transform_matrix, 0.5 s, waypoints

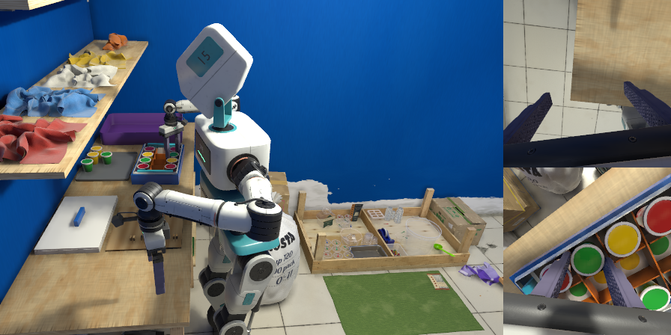R 147 -598 62, 0 0 -100, 84 54 0, 59. L 380 350 162, 0 0 -100, 0 -100 0, 128. Base. Camera 462 1201 956, -35 -81 -47, -93 37 5
right matrix: -0.536 0.844 0.000 0.147 0.844 0.536 0.004 -0.598 0.003 0.003 -1.000 0.062; gripper: 0.059
left matrix: 1.000 0.001 0.001 0.380 0.001 -1.000 -0.001 0.350 0.001 0.001 -1.000 0.162; gripper: 0.128
base: 0.000 0.000 0.000

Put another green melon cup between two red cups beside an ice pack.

right matrix: -0.534 0.845 -0.002 0.149 0.845 0.534 0.005 -0.598 0.005 0.001 -1.000 0.086
left matrix: 1.000 0.001 0.001 0.380 0.001 -1.000 0.000 0.350 0.001 0.000 -1.000 0.162
